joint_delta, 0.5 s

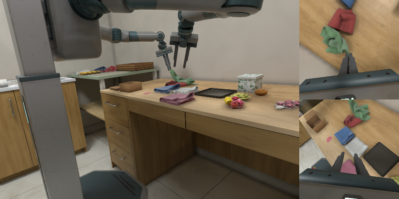R joints 69 59 -73 130 77 -65 31, 523 -173 909, 24 46 -86, 65 -73 -20, 40. L joints 84 26 -89 61 84 -71 -101, 822 207 857, 22 -11 -97, -66 71 -23, 3. Torso joints 667. Base. Camera -209 -832 962, 59 77 -23, 78 -62 -9

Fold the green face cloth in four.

R477499510526450551499500 L541553557555533470676501 B500500500
